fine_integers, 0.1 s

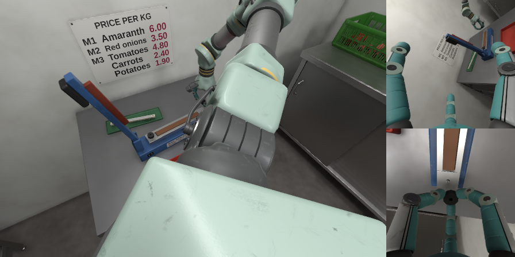R 181 -680 130, 0 0 -100, 46 -89 0, 22, tips 0 -19 146, 16 10 146, -16 10 146. L 458 45 444, -9 -99 -7, -91 11 -41, 142, tips 0 82 147, 71 -41 147, -71 -41 147. Base. Head -73 51. Camera 47 -74 688, 19 -60 -77, -95 -30 0
18142,-68036,13006,-30505,-7440,-67,2205,0,-1899,14582,1644,955,14584,-1606,1029,14609,45798,4537,44420,9338,-16015,14054,14210,0,8201,14657,7109,-4106,14653,-7109,-4105,14653,0,0,0,-12671,8840

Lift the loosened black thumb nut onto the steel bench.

17852,-71195,12137,-31400,24,-54,659,0,-1180,14285,651,428,14076,-775,616,14206,45845,4475,44377,9336,-16011,14060,14210,0,8202,14656,7110,-4106,14652,-7110,-4105,14652,-13,-13,1,-12666,8839
